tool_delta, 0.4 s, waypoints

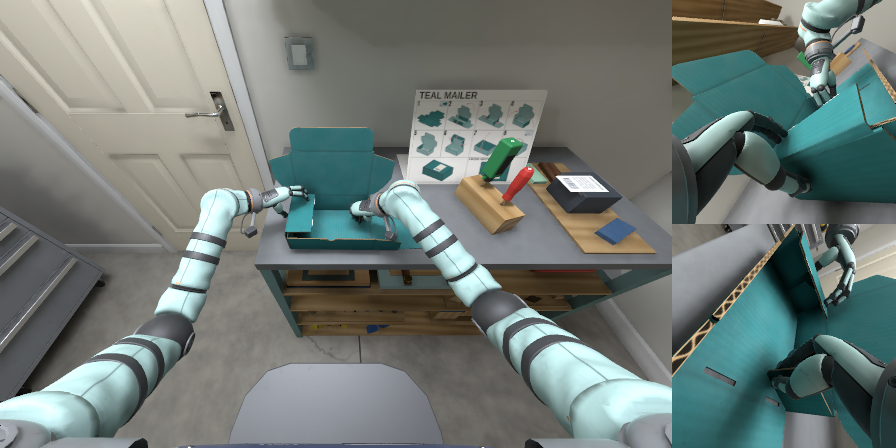R 77 527 449, 10 94 33, -93 -3 36, 0, tips 12 34 103, 18 43 105, 4 43 104. L -114 478 456, 45 84 30, -70 54 -46, 62, tips 12 -2 105, 18 -76 105, 4 -76 105. Base. Head 0 46. Camera 545, 0 77 63, 100 0 0

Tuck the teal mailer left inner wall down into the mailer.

R503498514501501499500t506535477i497475484m500489494 L504505506488512522479t501492500i499505500m500503500 B500500500 E500500
